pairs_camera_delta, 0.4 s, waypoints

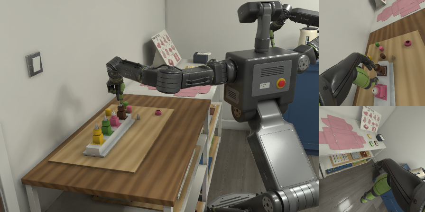R 624 -353 1929, 3 93 37, -34 -33 88, 96, tips 15 -12 123, 21 106 124, 4 106 125, -13 107 122, -28 104 102. L -185 -32 1592, 5 92 39, 24 37 -90, 30, tips 15 -24 124, 24 -69 125, 7 -69 126, -10 -40 63, -22 -40 57. Base. Camera 707, -3 -93 -36

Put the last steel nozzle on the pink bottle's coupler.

R: position x=+0 y=+0 z=+0 rotation rx=-0.1 ry=+0.0 rz=+0.0 | L: position x=+56 y=-8 z=+86 rotation rx=-0.8 ry=-0.4 rz=+1.0 grip=-1 thumb thumb_x=+0 thumb_y=+0 thumb_z=+0 index index_x=+0 index_y=+0 index_z=+0 middle middle_x=+0 middle_y=-1 middle_z=+0 ring ring_x=+0 ring_y=+0 ring_z=+3 little little_x=+0 little_y=+0 little_z=+1 | base forward=+0 left=+0 turn_left=+0.0
